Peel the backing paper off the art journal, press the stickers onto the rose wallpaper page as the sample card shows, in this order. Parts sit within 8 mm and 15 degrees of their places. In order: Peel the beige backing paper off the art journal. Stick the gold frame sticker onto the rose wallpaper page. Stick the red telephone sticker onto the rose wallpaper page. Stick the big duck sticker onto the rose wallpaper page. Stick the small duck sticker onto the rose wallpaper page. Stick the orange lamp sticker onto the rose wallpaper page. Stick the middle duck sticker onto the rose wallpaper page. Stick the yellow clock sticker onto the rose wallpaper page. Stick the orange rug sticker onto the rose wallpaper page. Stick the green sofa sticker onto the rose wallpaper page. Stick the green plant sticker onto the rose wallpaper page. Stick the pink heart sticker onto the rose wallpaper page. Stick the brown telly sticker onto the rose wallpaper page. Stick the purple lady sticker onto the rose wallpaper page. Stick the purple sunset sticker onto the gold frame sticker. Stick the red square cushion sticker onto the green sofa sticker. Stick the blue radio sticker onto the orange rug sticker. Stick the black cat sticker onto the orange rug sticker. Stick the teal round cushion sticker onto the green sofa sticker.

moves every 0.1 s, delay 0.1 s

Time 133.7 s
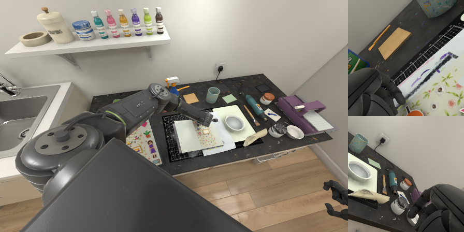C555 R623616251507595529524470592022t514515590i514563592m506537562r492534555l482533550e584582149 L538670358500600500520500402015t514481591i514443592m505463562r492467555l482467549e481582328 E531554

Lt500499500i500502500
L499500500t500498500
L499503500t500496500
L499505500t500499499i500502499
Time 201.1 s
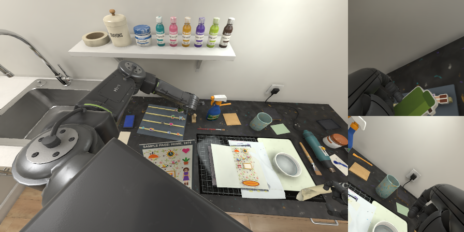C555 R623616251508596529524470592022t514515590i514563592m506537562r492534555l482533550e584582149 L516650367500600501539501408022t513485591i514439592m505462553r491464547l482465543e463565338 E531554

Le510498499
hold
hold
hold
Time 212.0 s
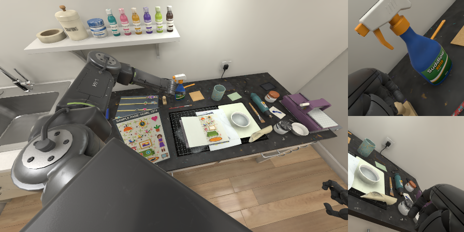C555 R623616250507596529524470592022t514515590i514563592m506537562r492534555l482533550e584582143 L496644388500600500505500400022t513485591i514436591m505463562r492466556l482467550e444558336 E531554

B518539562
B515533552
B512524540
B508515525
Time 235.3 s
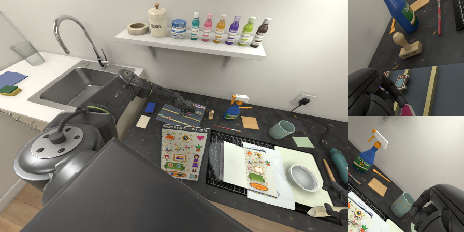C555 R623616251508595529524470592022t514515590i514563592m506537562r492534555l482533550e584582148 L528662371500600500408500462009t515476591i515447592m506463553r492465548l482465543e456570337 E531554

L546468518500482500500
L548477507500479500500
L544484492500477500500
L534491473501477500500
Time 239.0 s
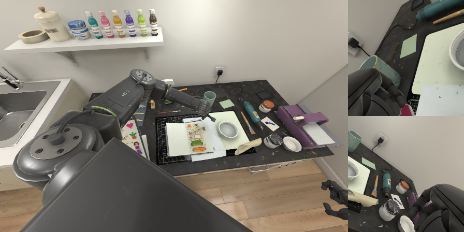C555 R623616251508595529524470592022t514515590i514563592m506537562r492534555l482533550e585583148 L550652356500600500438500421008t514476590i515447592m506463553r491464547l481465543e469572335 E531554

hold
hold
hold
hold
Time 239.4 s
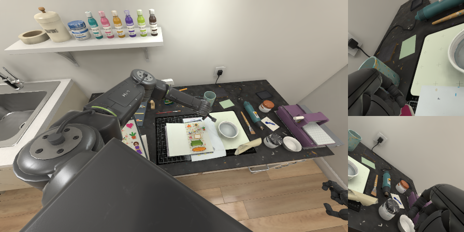C555 R623617251507595529524470592022t514515590i514563592m506537562r492534555l482533550e584582149 L550652356500600500438500421008t514476590i515447592m506463553r491464547l481465543e468572336 E531554

L498504500
L499509499
L499518499
L498526500500499500500
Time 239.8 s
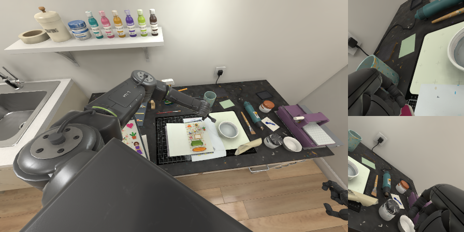C555 R623617251507595529524470592022t514515590i514563592m506537562r492534555l482533550e584583149 L550654356500600500438500421008t514476590i515447592m506463553r491464547l481465543e469574335 E531554

L497531501
L496533501
L497531500500499499500
L497528500e508516491
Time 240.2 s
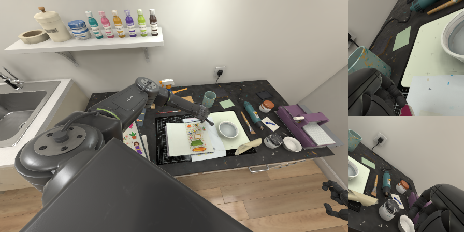C555 R623617251508596529524470592022t514515590i514563592m506537562r492534555l482533550e584583149 L550663356499600500439499421008t514476590i515447592m506463553r491464547l481465543e471579333 E531554

L498523500
L498519500
L498514500
L498510500t500497499i501506497
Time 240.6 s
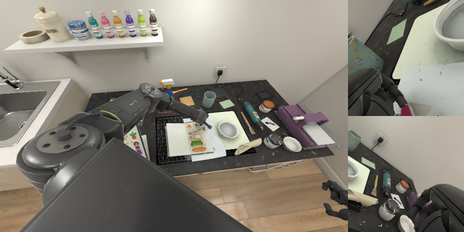C555 R623617251507595529524470592022t514515590i514563592m506537562r492534555l482533550e584583149 L549671356500600500439500421008t514476590i515447592m506463553r491464547l481465543e473584330 E531554

L499506500t500499499i500502499
Lt500501500i500499500
Li500499500
Lt500502500i500498500
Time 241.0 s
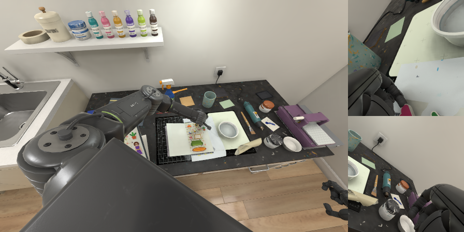C555 R623617251508595529524470592022t514515590i514563592m506537562r492534555l482533550e584583149 L550673356500600500439500421010t514477590i515446592m506463553r491464547l481465543e474585329 E531554

Lt500503500i500498500
Lt499504500i499496500
Li499496500
Lt500501500
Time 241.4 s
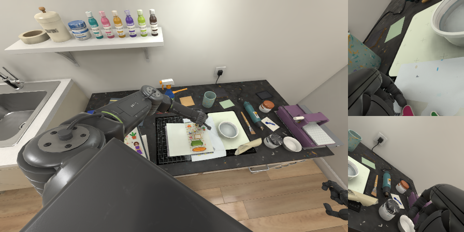C555 R623617251507595529524470592022t514515590i514563592m506537562r492534555l482533550e584583149 L550673356500600500439500421015t513480590i514444591m506463553r491464547l481465543e474585329 E531554

Lt500499500i499497501
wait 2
L499499500
L499496500
L498493500t501497500i500502500m500501510r500502509l501503507
L498492499t502495500i501505500
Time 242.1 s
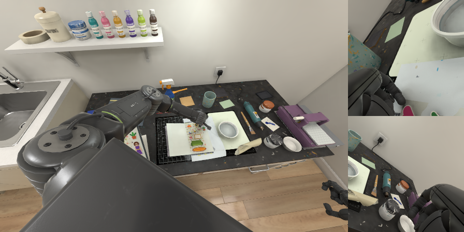C555 R623617251507595529524470592022t514515590i514563592m506537562r492534555l482533550e584583149 L550673356500600500439500421016t513480590i514441592m506463553r491464547l481465543e473585329 E531554

L498493500i501506499
L499495499t501497500i501505500l500500502
Li501505500
Lt500499500i501505500
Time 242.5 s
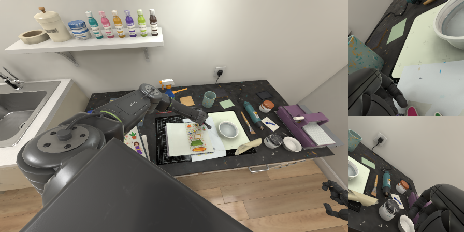C555 R623617251508595529524470592022t514515590i514563592m506537562r492534555l482533550e584583149 L549671356500600500439500421008t515475590i515446592m506464563r491466555l482468550e473584330 E531554

L499501500t499498500i500505500
L499503500t500497500i500505500
L499505500t500497500i500505500
L499506499t500496500i501505500
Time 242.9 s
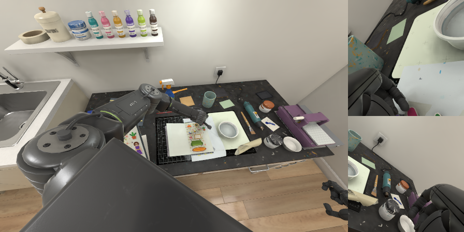C555 R623617251507595529524470592022t514515590i514563592m506537562r492534555l482533550e584583149 L549671356500600500439500421002t515473591i515453592m506464563r491466555l482467550e473585330 E531554

L499506499t500496500
L499505499t500496500i500502500
Lt500496500
Lt500496500
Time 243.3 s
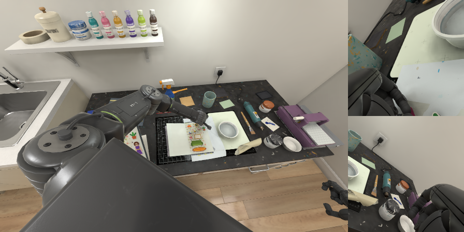C555 R623617251508595529524470592022t514515590i514563592m506537562r492534555l482533550e584583149 L550672356500600500439500421000t514468590i516457591m506464563r491466555l482467550e474585330 E531554

hold
Lt500496500
hold
Lt500499499i500502499m500500499
L498499500t501497498i501504498m500500498r500500498l500500498
L498491500t501495497i501506497m500500497l501500498
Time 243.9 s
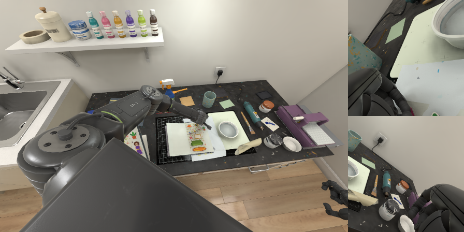C555 R623617251508595529524470592022t514515590i514563592m506537562r492534555l482533550e585583149 L550672357501600500439500421000t514466590i516457591m506464562r491466555l482467550e474585330 E531554

L497477500r500500497e492484510
L494462501m500500498l501500498e486475515
L482452504500497500500t501500499i500499499r500500499l500500499e474468518
L468448508500494500500t500510501i498487501m500500502r500500502l500500501e461468517
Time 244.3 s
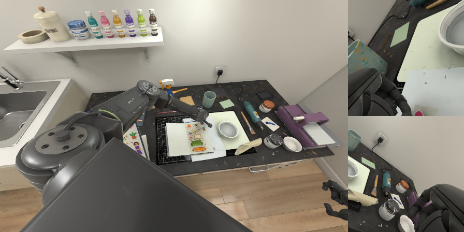C555 R623616250507595529524470592022t514515590i514563592m506537562r492534555l482533550e584582149 L548663356500600500440500420000t514467590i516458591m506463559r491466552l482467547e469579333 E531554

L453452512500491500500t499517501i497479501r500500502e452467515
L443458516500490500500t499515500i498481501
L436466518500489500500t499511500i499489500m499500502r500500502l500500501
L432472519499489501500l500500501
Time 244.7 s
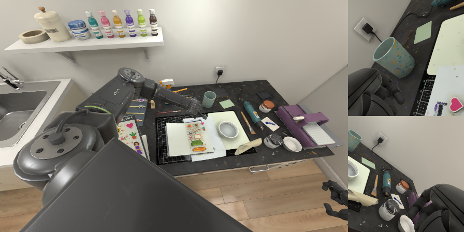C555 R623617251507595529524470592022t514515590i514563592m506537562r492534555l482533550e584582149 L535650360501600501447501415018t514482590i514438592m506464561r491466554l482467549e457571337 E531554

L430478520499488501500
L429482521499488500500e444483491
L428487522500488500500e447484488
L428491522500488500500e449485485
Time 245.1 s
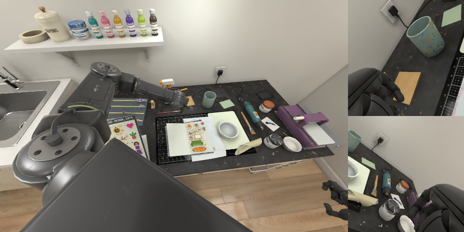C555 R623617251507595529524470592022t514515590i514563592m506537562r492534555l482533550e585582149 L511643368501600500459500409023t513485591i514436592m505464563r491466556l482467550e434564335 E531554

L427496522500489500500e452489482
L428501522499489500500e457492481
L428505523500489501500e461494480
L429509523500489501500e467496481
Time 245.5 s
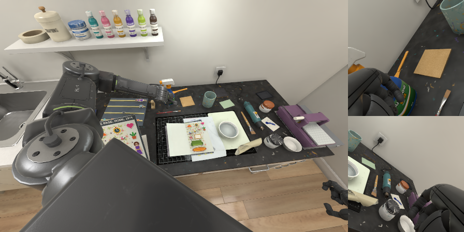C555 R623616251508595529524470592022t514515590i514563592m506537562r492534555l482533550e585582149 L488642376501600500471500404023t513485591i514436592m505464563r491466556l482467550e420561329 E531554

L429513523500489501500e472498482
L430516523500490500500e476497484
L431519523500490500500
L432521523500490500500
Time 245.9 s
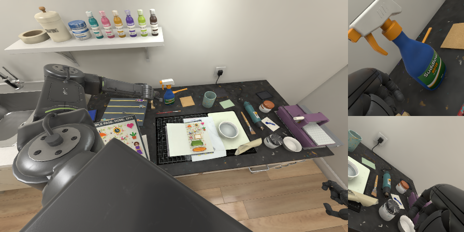C555 R623616251508595529524470592022t514515590i514563592m506537562r492534555l482533550e585582149 L466647383501600500482500402023t513485591i514436592m505464563r491466556l482467550e412560324 E531554

L434523523500490500500
L437524522501491500500
L444522519501492501500
L453520516501494501500
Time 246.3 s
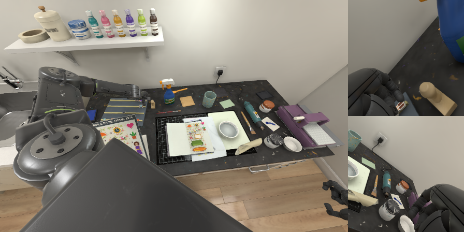C555 R623616251508596529524470592022t514515590i514563592m506537562r492534555l482533550e585582149 L446655391501600500492500400023t513485591i514436592m505464563r491466556l482467550e410562322 E531554

L465515512501495501500
L476510508
L486505504500498500500
L493502502500499500500
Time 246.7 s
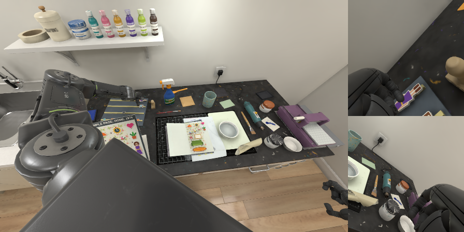C555 R623616251508596529524470592022t514515590i514563592m506537562r492534555l482533550e585582149 L437659394500600500496500400023t513485591i514436592m505464563r491466556l482467550e411564322 E531554

L497500500
hold
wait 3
L501499499
L502499499
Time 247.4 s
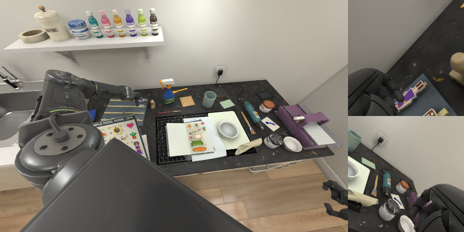C555 R623616251508596529524470592022t514515590i514563592m506537562r492534555l482533550e585582149 L436659394500600500497500400023t513485591i514436592m505464563r491466556l482467550e411564322 E531554

hold
hold
hold
hold
L500505499
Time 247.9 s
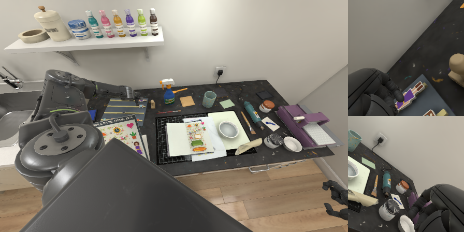C555 R623616251508596529524470592022t514515590i514563592m506537562r492534555l482533550e585582149 L437659394500600500497500400023t513485591i514436592m505464563r491466556l482467550e411564322 E531554

L500511499
L500520499
L500526500
L500528499
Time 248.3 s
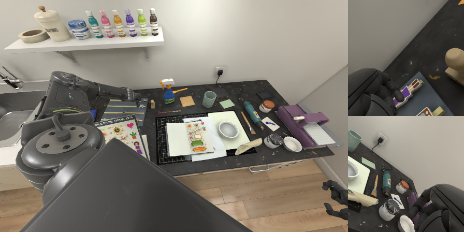C555 R623616251508596529524470592022t514515590i514563592m506537562r492534555l482533550e585582149 L437664394500600500496500400023t513485591i514436592m505464563r491466556l482467550e413567324 E531554

L500526499
L501519498
L500513498e510510504
L500507499
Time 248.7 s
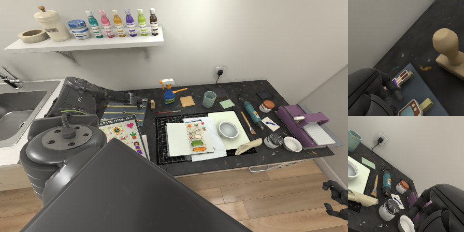C555 R623616251508596529524470592022t514515590i514563592m506537562r492534555l482533550e585582149 L437671394500600500496500400023t513485591i514436592m505464563r491466556l482467550e416572324 E531554

hold
hold
Lt500498500i500503500
Lt500495500i500505500
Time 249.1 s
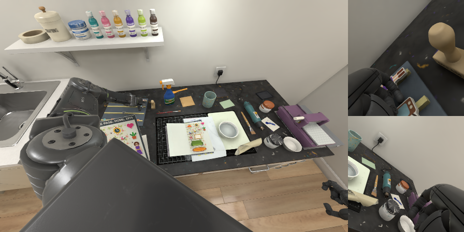C555 R623617251508596529524470592022t514515590i514563592m506537562r492534555l482533550e585582149 L437673394500600500497500400023t513485591i514436592m505464563r491466556l482467550e418573325 E531554

L499500499500499500500t501496500
Lt501497500i501505500
Lt501498500i501505500
L500499499t500498500i500505500
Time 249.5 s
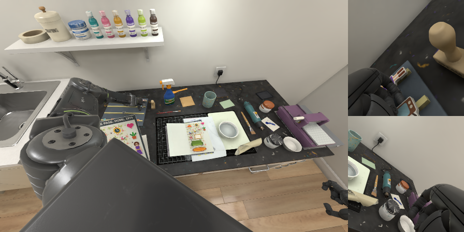C555 R623617251508596529524470592022t514515590i514563592m506537562r492534555l482533550e585582149 L437673394500600500497500400016t514481591i514442592m505464563r491466556l482467550e418573325 E531554

Lt500501499i500501499m500500499
L500499499t500498499i501503498m500500498r500500498l500500499
Lt500495498i501506497m501500497l501500498
Lr500500497
Lt500494499i501508498m500500497l501499498
Lm500500497r500500498l501500498
Lr500500498
